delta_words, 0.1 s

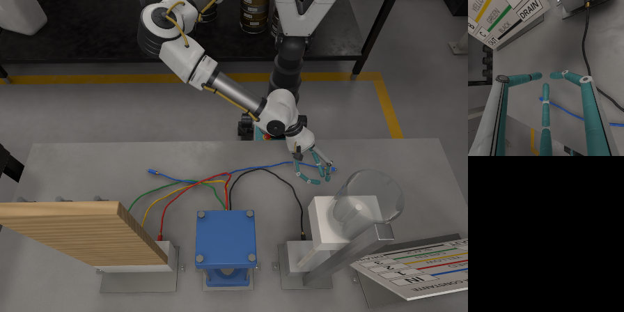R 284 869 419, 54 76 -38, -62 66 43, 20, tips 0 -17 199, 14 9 200, -14 8 200. Base. Camera 1738, 0 87 50, 100 0 0

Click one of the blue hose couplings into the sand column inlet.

R right 15 down 7 away 30 ccw 13 tipright 1 open 1t500500500i501500500m500500500 B500500500
